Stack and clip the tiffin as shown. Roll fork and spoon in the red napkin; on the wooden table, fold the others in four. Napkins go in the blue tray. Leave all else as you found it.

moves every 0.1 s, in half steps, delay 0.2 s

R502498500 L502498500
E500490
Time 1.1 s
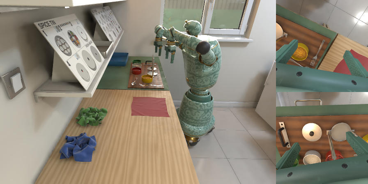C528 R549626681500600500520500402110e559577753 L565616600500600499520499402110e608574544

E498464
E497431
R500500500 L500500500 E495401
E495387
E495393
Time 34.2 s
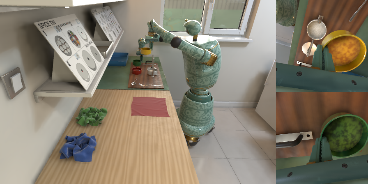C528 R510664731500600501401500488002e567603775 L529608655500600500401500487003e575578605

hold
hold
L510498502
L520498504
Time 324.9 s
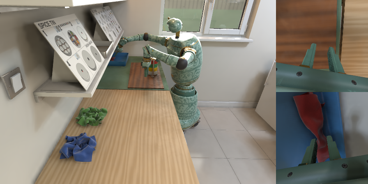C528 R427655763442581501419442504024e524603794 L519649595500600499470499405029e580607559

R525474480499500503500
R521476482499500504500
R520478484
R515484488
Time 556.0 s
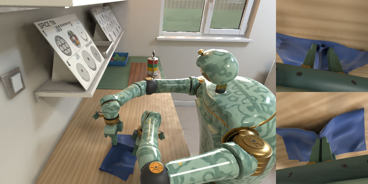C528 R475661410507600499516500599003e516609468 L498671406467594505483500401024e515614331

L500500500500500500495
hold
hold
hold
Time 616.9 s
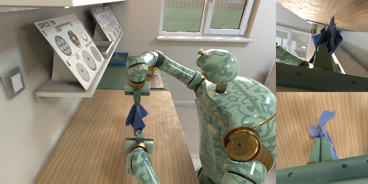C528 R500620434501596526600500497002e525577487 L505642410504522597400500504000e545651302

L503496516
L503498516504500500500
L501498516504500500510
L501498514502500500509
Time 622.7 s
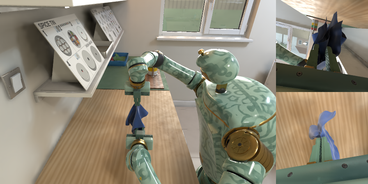C528 R500620434501596526600500497002e525577487 L505642416504517598400499504025e543653306

L502502508
L500502508
L500504508
L502504510
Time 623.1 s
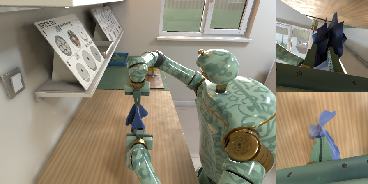C528 R500620434501596526600500497002e525577487 L505642418504517598400500504026e543654307

L502504510
L502504510
L502506510
L502504508
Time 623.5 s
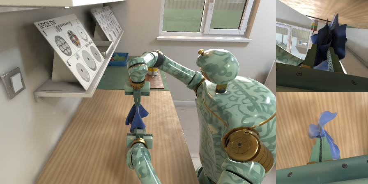C528 R500620434501596526600500497002e525577487 L505643420504517598400500504026e542655309

L500502504
L500500502
hold
hold
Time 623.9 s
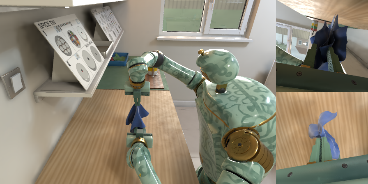C528 R500620434501596526600500497002e525577487 L505644421504517598400500504026e542655310

hold
L500498500500498500503
L498498500500496500506
L496498500500494502500
L496500498500492502503
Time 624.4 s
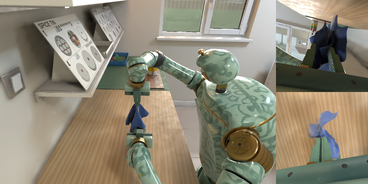C528 R500620434501597526600500497002e525577487 L505644421502517598400500502032e542655309

L496500498500492502500
L496498500500492502500
L496500502500488502500
L498500502500484502500
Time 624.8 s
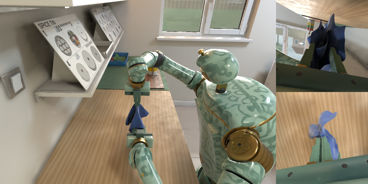C528 R500620434501597526600500497002e525577487 L504644421497517598400498497035e543655308

L502502502500482502500
L502500504500482504500
L502500504500482504500
L502500504500482502500e508506498
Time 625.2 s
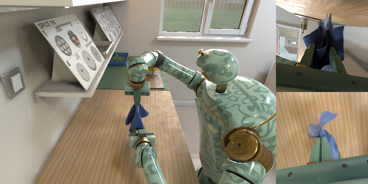C528 R500620434501597526600500497002e525577487 L503644422482517597402496483035e545655307

L502500502500486502500
L500498502500490502500
L500498500500494502500
hold
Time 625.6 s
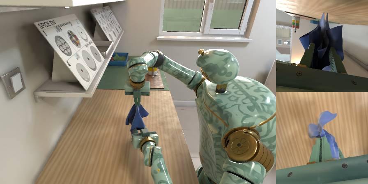C528 R500620434501597526600500497002e525577487 L503645422474517595404495474035e546657307

hold
hold
hold
hold
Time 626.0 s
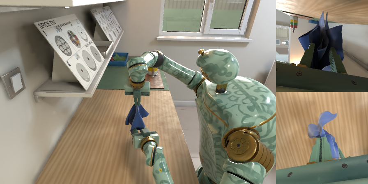C528 R500620434501597526600500497002e525577487 L503645422473516595404494473035e547657307

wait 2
L502500502500500500497
L500500502500500500493
L500500504
L500498504500500500494
hold
L500498502
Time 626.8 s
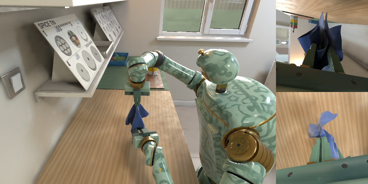C528 R500620434501596526600500497002e525577487 L503645422473516595404495473022e546658308

L500500502500500500493
L502500502
hold
hold
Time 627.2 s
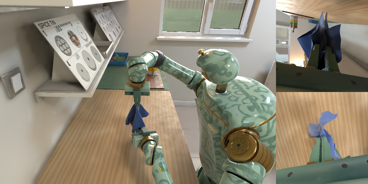C528 R500620434501597526600500497002e525577487 L503645423473516595404495473015e546658308

hold
L500498500500500500494
hold
hold
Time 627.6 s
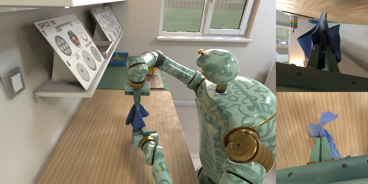C528 R500620434501597526600500497002e525577487 L503645423473516595404495473011e546658308

L502500500
L502500500500500500495
L502498500500500500495
hold
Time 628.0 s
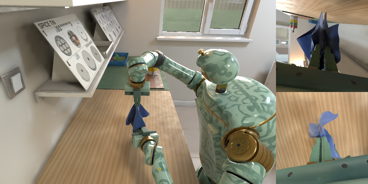C528 R500620434501597526600500497002e525577487 L503645423473516595404495473003e546658308

hold
hold
hold
hold
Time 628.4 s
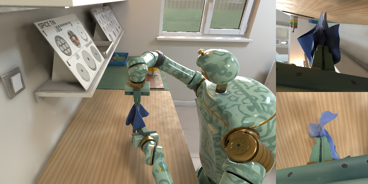C528 R500620434501597526600500497002e525577487 L503645423473516595404495473003e546658308

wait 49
L500498498498500500500
L500496494494502498500
L500490490490504494500
L499486486488506493500
L499484480484506493500
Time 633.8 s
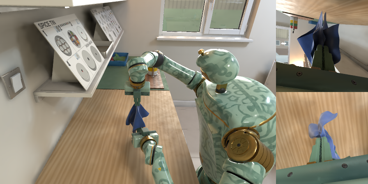C528 R500620434501596526600500497002e525577487 L503644422474519594404495474003e544655307

L499482478480508491500
L499480478480510491500
L497480480480510493500
L497478480480510495500
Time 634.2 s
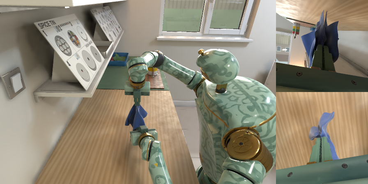C528 R500620434501596526600500497002e525577487 L502640417481534592402499480003e539644304

L497476482480510497500
L497474484480510499500
L499476484480510499500
L497474484480510499500
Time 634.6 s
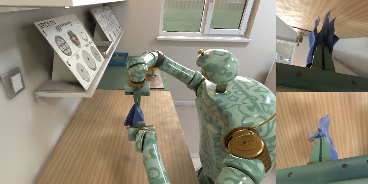C528 R500620434501596526600500497002e525577487 L501636414487546588401500486003e534634303

L497474486482510497500
L497472488480510499500
L498472490480510499500
L498472492480510499500
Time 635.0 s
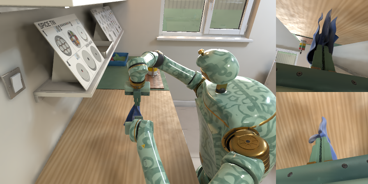C528 R500620434501597526600500497002e525577487 L501631410495558581400500493003e530625305

L500472492482508501500
L500474492482508501500
L500476492484508501500
L498482494488504501500
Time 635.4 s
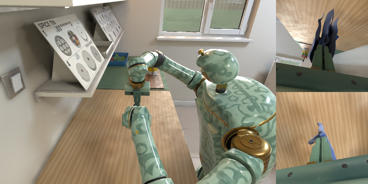C528 R500620434501597526600500497002e525577487 L500625408500570571400499501003e526616309

L500488498494502500500
hold
hold
hold
